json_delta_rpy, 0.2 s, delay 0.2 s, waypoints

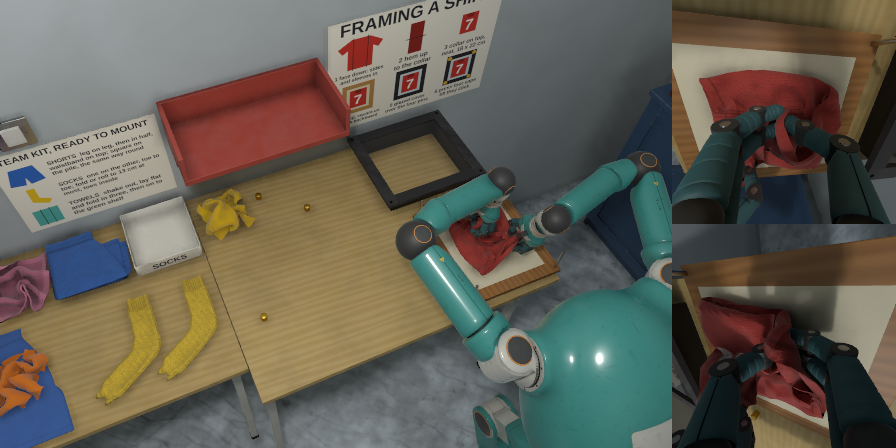R 452 -70 53, 41 0 -91, -91 -2 -41, 1, tips 0 -9 143, 12 9 145, -12 9 145. L 510 31 95, 13 1 -99, 99 0 13, 0, tips 0 7 141, 12 -8 144, -12 -8 145. Base. Camera -243 817 1491, 53 -25 -81, -41 -91 1

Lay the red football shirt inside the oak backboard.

{"right": {"position": {"x": -0.1, "y": 0.0, "z": 0.0}, "rotation": {"roll": -0.2, "pitch": -0.1, "yaw": 0.2}, "grip": 0.00, "thumb": {"thumb_x": 0.0, "thumb_y": 18.4, "thumb_z": -10.3}, "index": {"index_x": 0.0, "index_y": -14.1, "index_z": -6.4}, "middle": {"middle_x": 0.0, "middle_y": -15.4, "middle_z": -7.4}}, "left": {"position": {"x": -8.6, "y": 4.1, "z": 3.5}, "thumb": {"thumb_x": 0.0, "thumb_y": -14.3, "thumb_z": -7.7}, "index": {"index_x": 0.0, "index_y": 13.2, "index_z": -6.5}, "middle": {"middle_x": 0.0, "middle_y": 14.8, "middle_z": -7.0}}, "base": {"forward": -0.1, "left": -0.4, "turn_left": 0.0}}
